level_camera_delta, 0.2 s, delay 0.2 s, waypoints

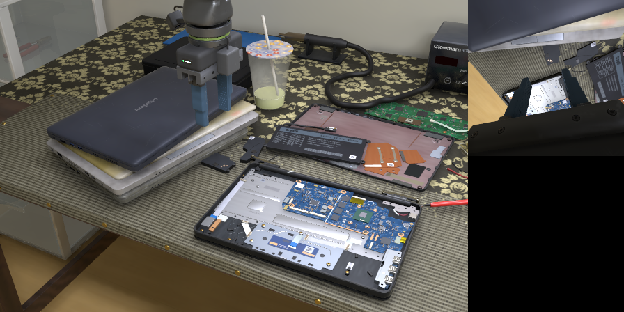R -49 430 810, -1 100 0, 57 0 82, 52. Camera 548, -2 54 84, 100 4 0

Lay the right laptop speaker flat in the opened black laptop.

R503538516500498500500
